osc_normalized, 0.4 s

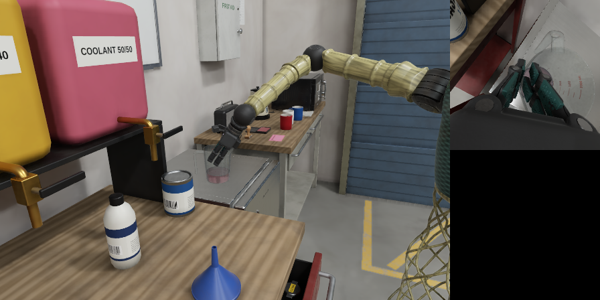R 791 -572 1037, 49 -27 -83, -39 -92 7, 11. Camera 1057 621 1496, -24 -91 -33, -96 26 -3

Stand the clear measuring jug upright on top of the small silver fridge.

[0.000, -0.026, -0.181, -0.004, 0.006, -0.001, 1.00]
